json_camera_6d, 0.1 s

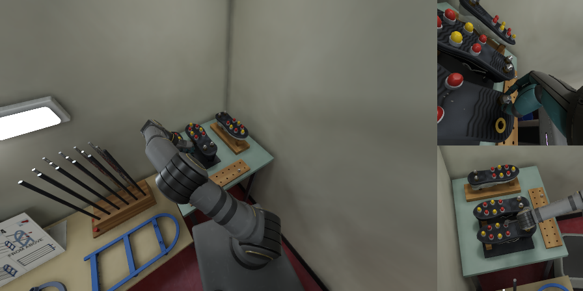R -145 43 704, 0 66 75, 98 -14 12, 8, tips 8 25 104, 14 54 106, 6 38 53. Base. Camera 1490, 0 -66 -75
{"arm": {"position": [-0.145, 0.043, 0.704], "rotation": [-0.178, -0.735, 0.654, 0.984, -0.136, 0.116], "gripper": 0.008, "thumb": [0.008, 0.025, 0.104], "index": [0.014, 0.054, 0.106], "middle": [0.006, 0.038, 0.053]}, "base": [0.000, 0.000, 0.000]}

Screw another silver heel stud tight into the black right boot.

{"arm": {"position": [-0.144, 0.035, 0.695], "rotation": [-0.178, -0.735, 0.654, 0.984, -0.135, 0.115], "gripper": 0.015, "thumb": [0.011, 0.020, 0.105], "index": [0.013, 0.059, 0.106], "middle": [0.006, 0.037, 0.058]}, "base": [0.000, 0.000, 0.000]}
